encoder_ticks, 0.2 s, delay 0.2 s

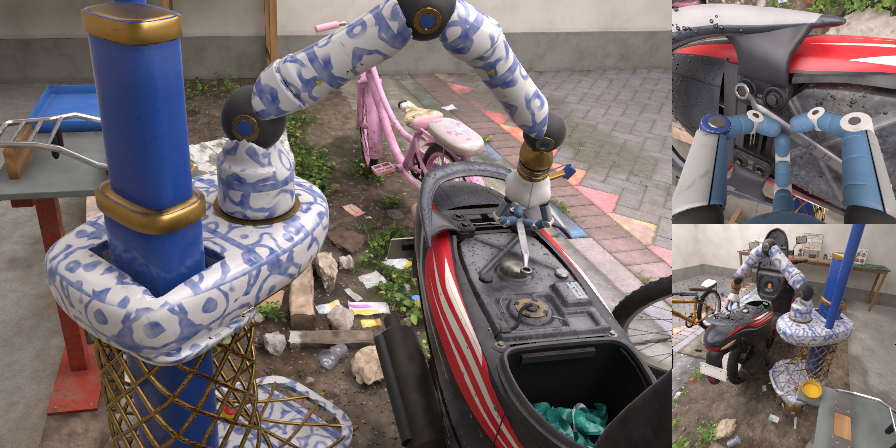R joints 60 48 17 92 14 39 89, 475 -334 51, 31 19 -93, -80 -48 -36, 11, tips 0 -13 129, 15 7 131, -10 4 131. Torso joints 480. Base. Camera -696 -800 705, 68 55 -49, 64 -77 3
2735,2594,2240,3095,2202,2489,3063,11,0,-13,129,15,7,131,-10,4,131,480,0,0,2048

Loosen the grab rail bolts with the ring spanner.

2719,2585,2226,3096,2192,2494,3079,0,0,-12,129,8,5,126,-3,2,126,480,0,0,2048
